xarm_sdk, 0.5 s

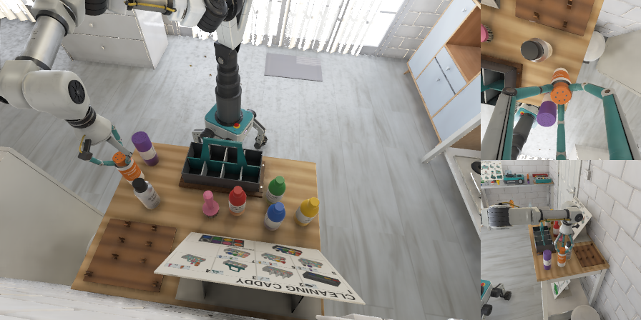R 76 -787 169, -6 8 -99, -99 -10 5, 38, tips 0 -24 198, 22 12 199, -23 14 199. Base. Camera 574 -955 782, -24 48 -84, 87 48 3
arm.set_servo_cartesian([76.3, -786.6, 168.6, 177.2, 5.1, -84.3])
arm.set_gripper_position(183)
arm.move_thumb(0.0, -24.4, 198.1)
arm.move_index(21.6, 12.4, 198.7)
arm.move_middle(-22.6, 13.7, 199.0)
base.move(0.0, 0.0, 0.0)

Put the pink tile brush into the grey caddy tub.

arm.set_servo_cartesian([160.8, -739.6, 261.8, 177.1, 5.0, -87.6])
arm.set_gripper_position(112)
arm.move_thumb(0.0, -6.1, 192.8)
arm.move_index(-3.4, -1.4, 189.7)
arm.move_middle(2.2, -1.3, 190.0)
base.move(0.0, 0.1, 0.0)
